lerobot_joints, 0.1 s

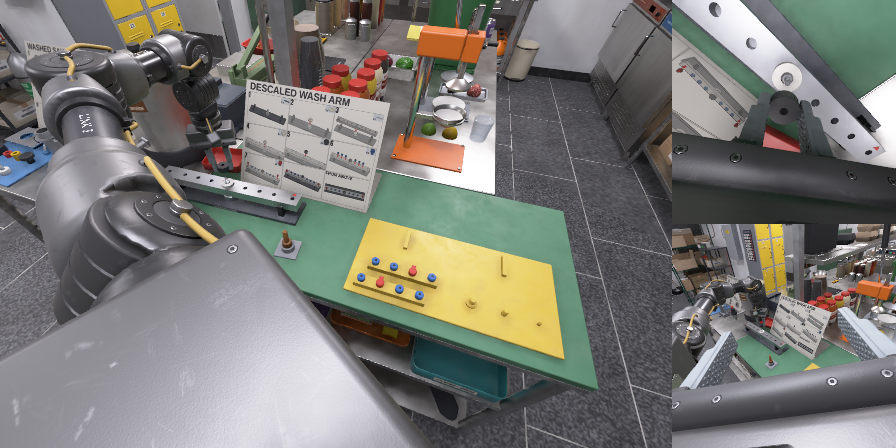R joints 111 38 -55 143 -40 -11 -47, 325 11 581, 20 97 -10, 97 -19 15, 110. L joints 46 91 -52 66 -85 3 128, 288 770 119, 0 0 -100, -89 46 0, 30. Torso joints 818. Base. Head 50 49. Camera 100 60 631, 42 50 -75, 76 -64 0
{"right_j1.pos": 110.7, "right_j2.pos": 38.2, "right_j3.pos": -54.6, "right_j4.pos": 143.2, "right_j5.pos": -40.4, "right_j6.pos": -11.1, "right_j7.pos": -47.0, "right_grip.pos": 100, "left_j1.pos": 46.0, "left_j2.pos": 91.2, "left_j3.pos": -52.5, "left_j4.pos": 65.7, "left_j5.pos": -84.5, "left_j6.pos": 3.4, "left_j7.pos": 127.6, "left_grip.pos": 27, "t1.pos": 817.7, "forward.pos": 0.0, "left.pos": 0.0, "turn_left.pos": 0.0, "pan.pos": 49.9, "tilt.pos": 48.8}

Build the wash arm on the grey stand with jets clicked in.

{"right_j1.pos": 110.8, "right_j2.pos": 38.3, "right_j3.pos": -54.5, "right_j4.pos": 143.2, "right_j5.pos": -40.4, "right_j6.pos": -11.1, "right_j7.pos": -46.9, "right_grip.pos": 100, "left_j1.pos": 45.7, "left_j2.pos": 91.7, "left_j3.pos": -53.0, "left_j4.pos": 66.9, "left_j5.pos": -83.8, "left_j6.pos": 3.9, "left_j7.pos": 132.6, "left_grip.pos": 0, "t1.pos": 817.7, "forward.pos": 0.3, "left.pos": 0.0, "turn_left.pos": 0.0, "pan.pos": 49.8, "tilt.pos": 48.8}
